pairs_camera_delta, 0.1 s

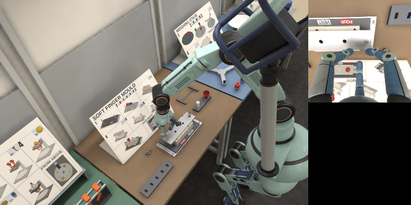R 56 138 1295, 11 68 73, -94 32 -15, 35, tips 0 -26 147, 22 13 147, -22 13 147. Base. Camera 1146, -12 -67 -73

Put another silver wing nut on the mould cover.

position x=-21 y=+13 z=-7 rotation rx=+1.4 ry=+9.9 rz=+10.1 grip=+1 thumb thumb_x=+0 thumb_y=+0 thumb_z=-1 index index_x=+0 index_y=+0 index_z=+0 middle middle_x=+0 middle_y=+0 middle_z=+0 | base forward=+0 left=+0 turn_left=+0.0
